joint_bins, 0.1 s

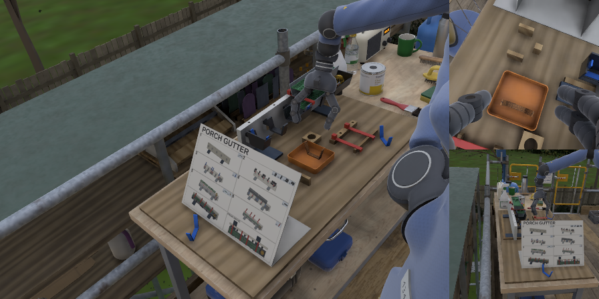R joints 45 128 -72 101 -56 46 100, 260 -857 193, 24 38 -89, 92 -40 7, 90, tips 0 -57 177, 15 55 178, -15 55 178. Torso joints 690. Base. Camera 348 389 1050, 15 -78 -61, -99 -9 -13

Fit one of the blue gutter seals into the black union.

116 130 141 127 122 136 116 151 128 128 128 128 128 128 128 128 128 128 128 128 128
